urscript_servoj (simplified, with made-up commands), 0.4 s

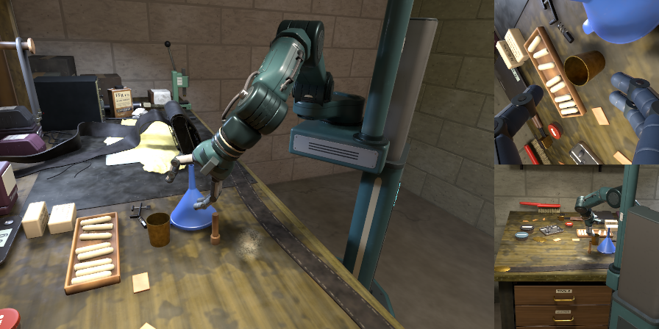R joints -65 -33 51 72 -45 61 -78, 201 577 123, 60 16 -78, -73 -29 -62, 59, tips 0 -37 122, 10 36 123, -10 36 123. Torso joints 653. Camera -163 969 414, 46 -79 -40, -85 -52 4
servoj([-1.1274, -0.5789, 0.8847, 1.2574, -0.7933, 1.0566, -1.3610])
rq_move(113)
set_thumb([0.000, -0.037, 0.122])
set_index([0.010, 0.036, 0.123])
set_middle([-0.010, 0.036, 0.123])
set_torso([0.653])

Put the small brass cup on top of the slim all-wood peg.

servoj([-1.0842, -0.5367, 0.8663, 1.2231, -0.6211, 0.9779, -1.2709])
rq_move(112)
set_middle([-0.010, 0.037, 0.123])
